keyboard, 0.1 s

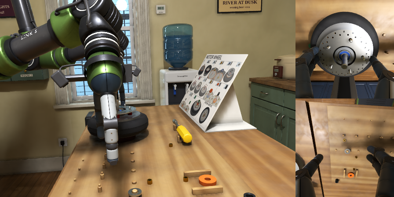R -74 149 413, 0 100 0, -23 0 97, 104, tips 0 -61 146, 12 60 147, -12 60 147. L -107 173 783, 1 100 1, -2 1 -100, 117, tips 0 67 145, 12 -67 147, -12 -67 146. Base. Camera 284, -1 18 98, 100 4 0

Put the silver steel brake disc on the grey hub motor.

R> f13 s1 e1 x22 thumb 0 3 0 index 0 -4 0 middle 0 -3 0 L> r9 z7 thumb 0 2 0 index 0 -2 0 middle 0 -2 0
